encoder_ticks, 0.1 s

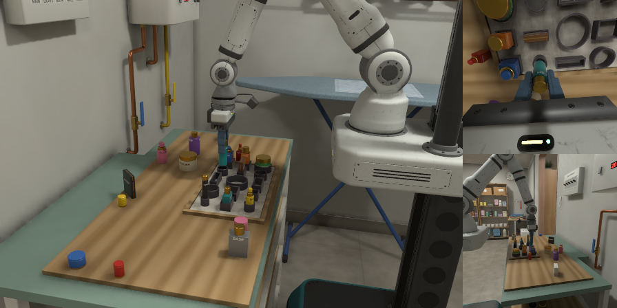R joints -5 35 125 0 21 5, 482 34 106, 0 0 -100, 1 100 0, 24. Torso joints 527. Base. Camera 237 1168 544, 18 -91 -37, -98 -20 2
1995,2446,3466,2048,2282,2108,24,527,0,0,2048

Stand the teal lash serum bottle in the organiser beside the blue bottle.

1995,2449,3466,2047,2279,2109,21,527,0,0,2048
